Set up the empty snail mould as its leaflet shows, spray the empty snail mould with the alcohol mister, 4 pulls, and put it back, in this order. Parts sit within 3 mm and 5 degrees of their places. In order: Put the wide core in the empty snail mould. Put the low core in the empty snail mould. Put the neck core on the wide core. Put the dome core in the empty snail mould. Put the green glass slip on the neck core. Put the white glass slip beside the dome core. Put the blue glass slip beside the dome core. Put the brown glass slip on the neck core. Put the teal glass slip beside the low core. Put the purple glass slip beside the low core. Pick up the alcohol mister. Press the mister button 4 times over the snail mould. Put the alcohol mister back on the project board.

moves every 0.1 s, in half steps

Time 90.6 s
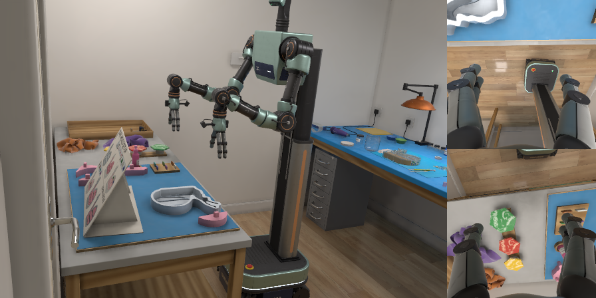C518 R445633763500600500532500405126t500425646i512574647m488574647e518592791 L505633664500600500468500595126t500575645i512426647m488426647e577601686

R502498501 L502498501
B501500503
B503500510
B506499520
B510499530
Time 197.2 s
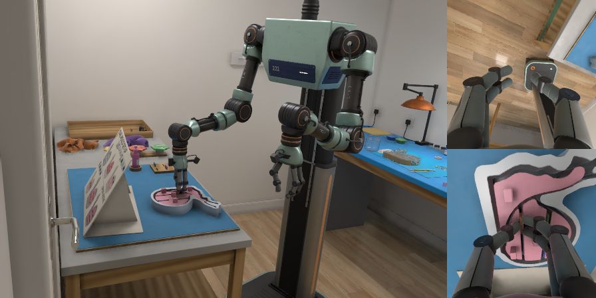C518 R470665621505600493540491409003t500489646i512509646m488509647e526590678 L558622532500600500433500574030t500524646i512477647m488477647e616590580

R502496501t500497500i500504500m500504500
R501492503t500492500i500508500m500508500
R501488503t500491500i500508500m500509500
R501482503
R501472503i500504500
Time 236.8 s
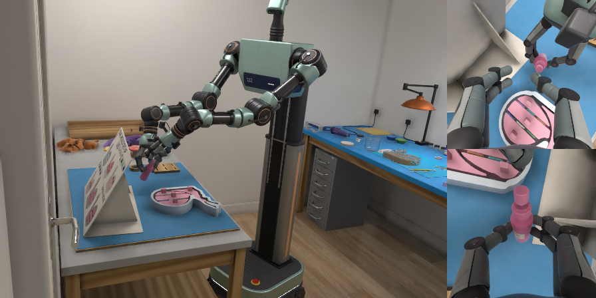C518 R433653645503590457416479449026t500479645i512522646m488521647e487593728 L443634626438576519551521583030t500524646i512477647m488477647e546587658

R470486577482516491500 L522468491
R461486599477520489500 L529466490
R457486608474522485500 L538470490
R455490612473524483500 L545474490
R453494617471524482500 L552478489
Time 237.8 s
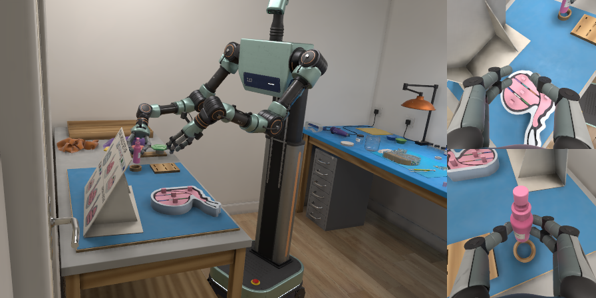C518 R411652698503561421401493491026t500479645i512522646m488521647e478601783 L465622621438576519551521583030t500524646i512477647m488477647e560599660

R484524543489508490500 L554482490
R495518520494504495500 L551484491
R501512507 L543486494
L530490497
L521494499
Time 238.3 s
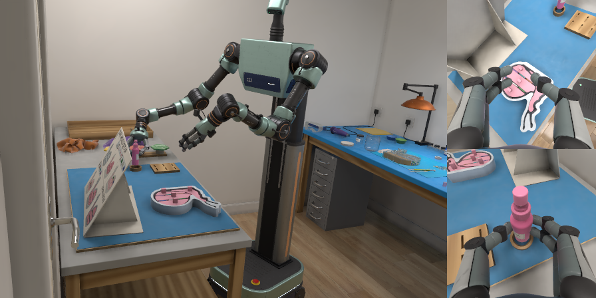C518 R408657705503556417400497495026t500479645i512521646m488521647e477600784 L476618619438576519551521583030t500524646i512477647m488477647e568603658

R503498499
L504496500
hold
hold
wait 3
R504496500
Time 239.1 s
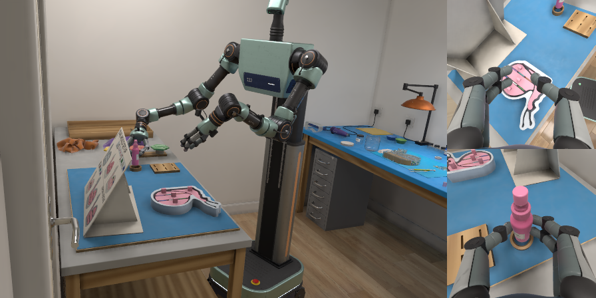C518 R408657704503557418400497495026t500479645i512521646m488521647e477600784 L478618619438576519551521583030t500524646i512477647m488477647e569603658

hold
hold
hold
R503500499502500501500
R503506499503500499500
R504512500
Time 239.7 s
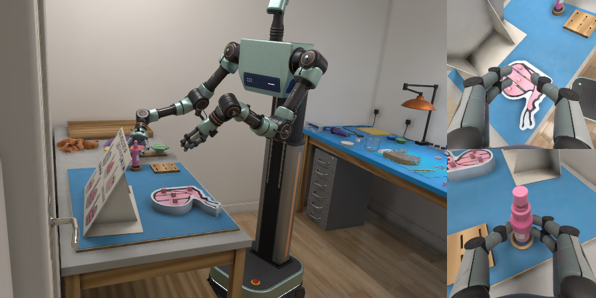C518 R409658704503558418400498495026t500479645i512521646m488521647e477600783 L478618619438576519551521583030t500524646i512477647m488477647e568603658

R504516500
R504518500
R504516502502500501500
R502510501
R502506501
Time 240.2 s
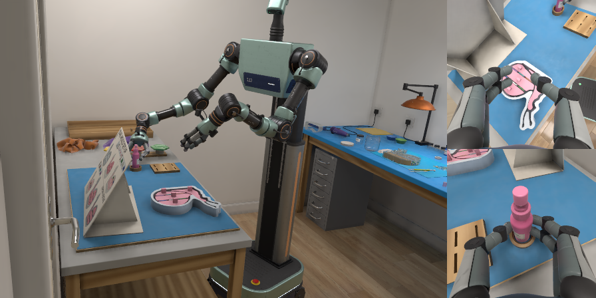C518 R409663704503558419400498495026t500479645i512521646m488521647e476600781 L477618619438576519551521583030t500524646i512477647m488477647e568603658

hold
hold
R503496499
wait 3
R502498501t500513496i500489497m500489497
Rt500499500i500499500m500499500
R504498500t500499500i500501500m500501500
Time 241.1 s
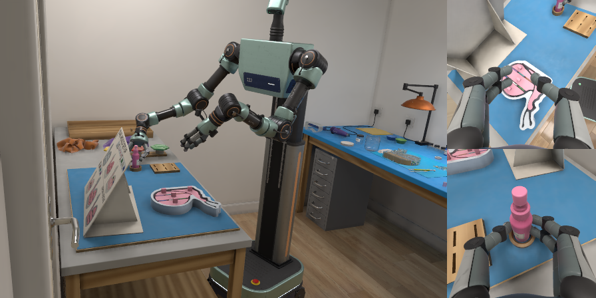C518 R409663704503558419400498495027t500477646i512522646m488521647e476600780 L477618619438576519551521583030t500524646i512477647m488477647e569603658

R504498500t500498500i500503500m500503500
Rt500498500i500504500m500504500
Rt500493500i500508500m500509500
Rt500485500i500515500m500516500
R502496501t500480500i500519500m500520500
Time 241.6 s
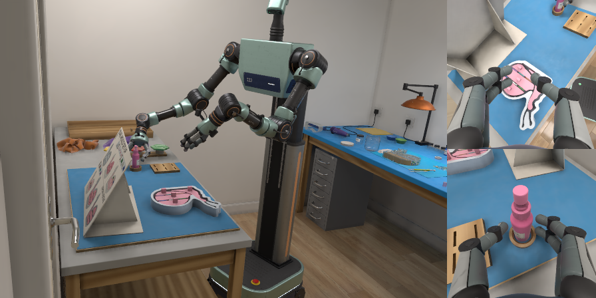C518 R409663704503558419400498495051t500466646i512534647m488534647e476600780 L478618619438576519551521583030t500524646i512477647m488477647e568603658

R503494504
R503488508
R502482514
R500474522
R500464531
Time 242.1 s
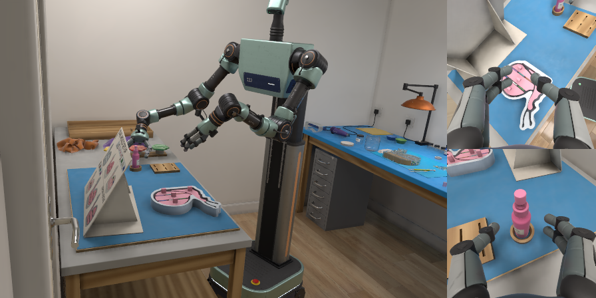C518 R409659708503558419400498495075t500454646i512545647m488545647e477600784 L477618619438576519551521583030t500524646i512477647m488477647e568603658

R502456537
R501450540
R502448543
R501446545
R501446545
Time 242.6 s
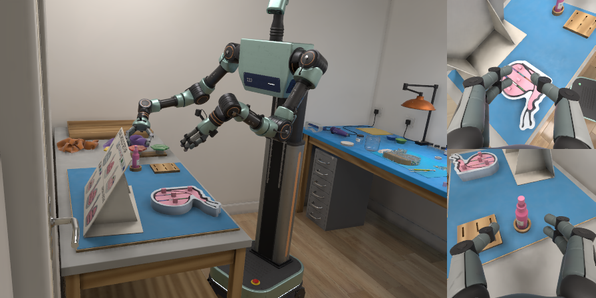C518 R409647718503558419400498495075t500454646i512545647m488545647e477595800 L477618619438576519551521583030t500524646i512477647m488477647e569603658

R500450542
R501458534
R502470523
R502480514
hold
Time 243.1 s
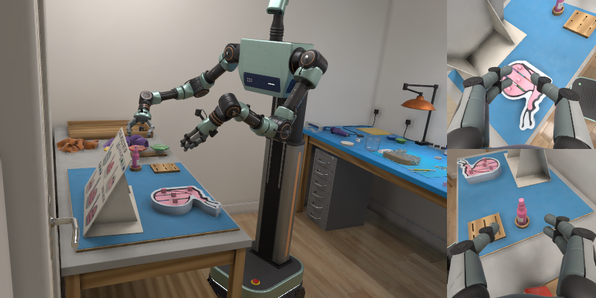C518 R408638727503558419400498495075t500454646i512545647m488545647e476587811 L477618619438576519551521583030t500524646i512477647m488477647e569603658

hold
hold
R504496502
hold
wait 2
R503498499
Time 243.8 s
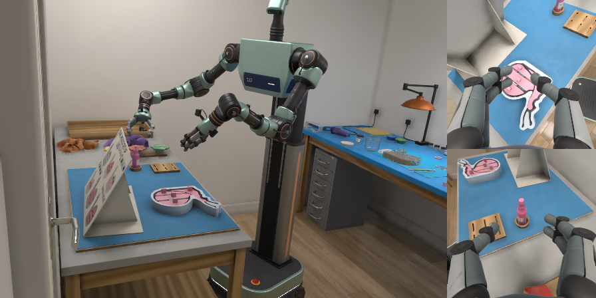C518 R408638727503558419400498495075t500454646i512545647m488545647e476586811 L477618619438576519551521583030t500524646i512477647m488477647e569603658

hold
hold
hold
hold
hold
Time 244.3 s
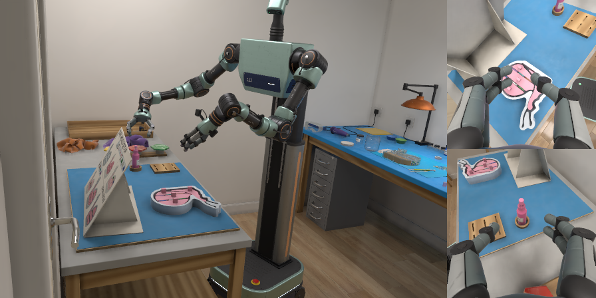C518 R408638727503558419400498495075t500454646i512545647m488545647e476587811 L477618619438576519551521583030t500524646i512477647m488477647e568603658

hold
hold
